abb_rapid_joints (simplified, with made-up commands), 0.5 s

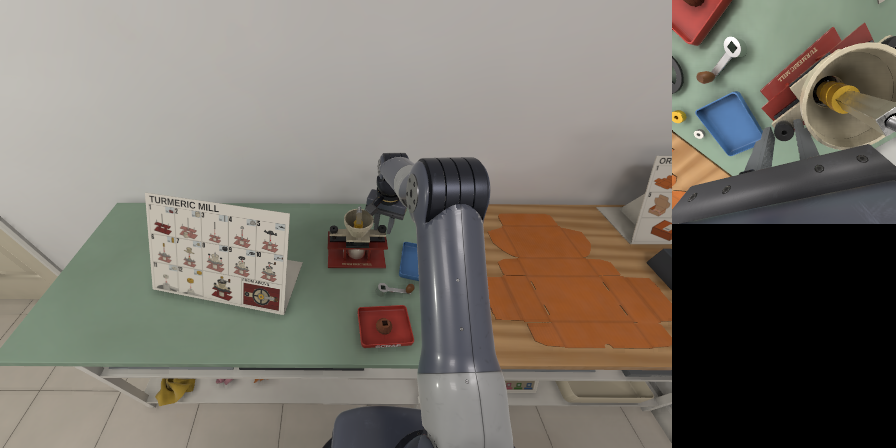R joints -8 60 53 0 66 -156, 654 84 133, 1 1 -100, 29 96 1, 30. Torso joints 573. Base. Camera 22 163 781, 70 7 -71, 11 -99 0
MoveAbsJ [-7.9,59.9,53.3,0.4,66.4,-155.5], v10, fine, tool0;
g_MoveTo 30.1;
Set_torso [573.2];
Set_base [0.0,0.0,0.0];

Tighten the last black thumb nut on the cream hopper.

MoveAbsJ [-7.9,60.0,53.1,0.5,66.6,-159.5], v10, fine, tool0;
g_MoveTo 10.1;
Set_base [0.0,0.1,0.0];
